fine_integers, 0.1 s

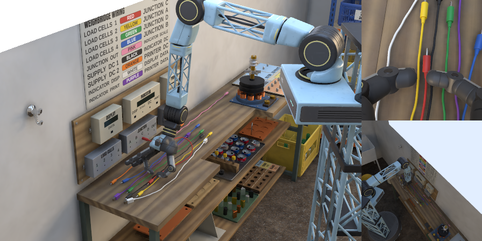R 661 -110 832, 31 45 -84, 89 -46 8, 12, tips 0 -19 158, 30 125 157, 0 16 160, -30 122 159. Base. Camera 536 1766 2041, 1 -89 -45, -100 -1 1
66145,-11041,83179,-23784,-14906,-7666,1163,0,-1869,15828,3034,12455,15718,0,1624,15961,-3034,12196,15944,0,0,0

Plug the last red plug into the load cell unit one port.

66127,-11059,83241,-23815,-14914,-7693,1150,0,-1858,15832,3034,12478,15698,0,1617,15969,-3034,12596,15550,-3,0,-3
